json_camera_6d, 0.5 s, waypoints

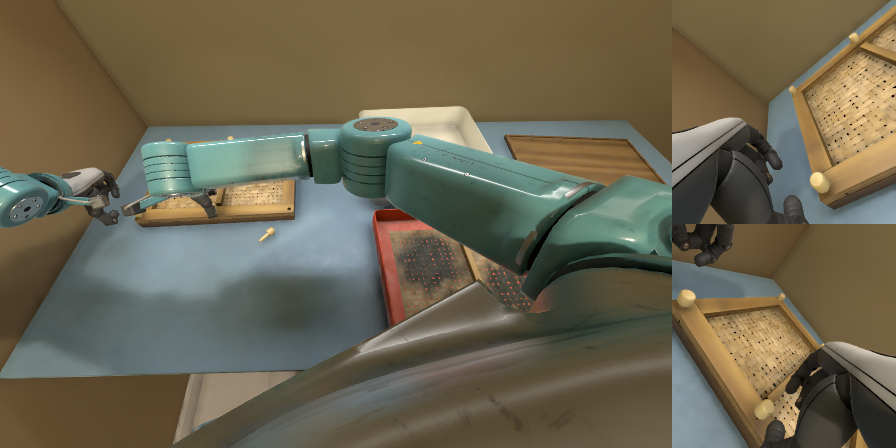R -277 -49 563, -1 53 85, -34 -80 50, 21, tips 16 21 106, 17 72 108, 6 43 73. L -477 -37 546, -7 48 88, 32 84 -43, 21, tips 17 -22 107, 17 -72 108, 6 -44 74. Base. Head -26 57. Camera 514, 0 -54 -84
{"right": {"position": [-0.277, -0.049, 0.563], "rotation": [-0.942, 0.279, -0.187, -0.335, -0.799, 0.500], "gripper": 0.021, "thumb": [0.016, 0.021, 0.106], "index": [0.017, 0.072, 0.108], "middle": [0.006, 0.043, 0.073]}, "left": {"position": [-0.477, -0.037, 0.546], "rotation": [0.945, -0.246, 0.214, 0.317, 0.844, -0.433], "gripper": 0.021, "thumb": [0.017, -0.022, 0.107], "index": [0.017, -0.072, 0.108], "middle": [0.006, -0.044, 0.074]}, "base": [0.000, 0.000, 0.000], "head": [-0.450, 1.001]}

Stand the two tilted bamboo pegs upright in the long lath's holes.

{"right": {"position": [-0.185, -0.097, 0.527], "rotation": [-0.907, 0.353, -0.232, -0.422, -0.766, 0.484], "gripper": 0.022, "thumb": [0.016, 0.021, 0.106], "index": [0.016, 0.072, 0.108], "middle": [0.006, 0.043, 0.074]}, "left": {"position": [-0.466, -0.039, 0.550], "rotation": [0.992, -0.004, 0.126, 0.069, 0.856, -0.513], "gripper": 0.021, "thumb": [0.017, -0.022, 0.107], "index": [0.017, -0.073, 0.108], "middle": [0.006, -0.044, 0.073]}, "base": [0.000, 0.000, 0.000], "head": [-0.450, 1.001]}
